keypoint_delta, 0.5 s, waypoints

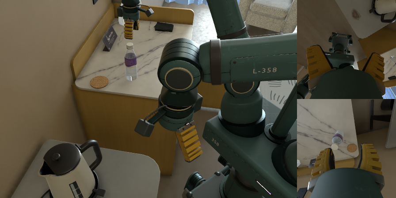R -71 535 969, 1 100 -1, -27 0 -96, 61. L 53 437 327, 0 100 0, -56 0 83, 87. Camera 849, 0 70 72, 100 0 0

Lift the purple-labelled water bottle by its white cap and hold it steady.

R482537563517499491484500514 L500500500497500504502500497
